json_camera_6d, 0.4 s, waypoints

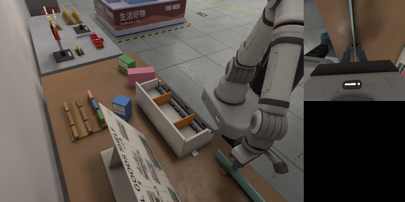R 299 224 628, -2 73 69, -89 30 -35, 23. Base. Camera 665, 2 -72 -69
{"arm": {"position": [0.299, 0.224, 0.628], "rotation": [0.464, 0.617, -0.636, -0.886, 0.304, -0.351], "gripper": 0.023}, "base": [0.000, 0.000, 0.000]}

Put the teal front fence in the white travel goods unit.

{"arm": {"position": [0.298, 0.250, 0.652], "rotation": [0.464, 0.617, -0.636, -0.886, 0.304, -0.351], "gripper": 0.023}, "base": [0.000, 0.000, 0.000]}
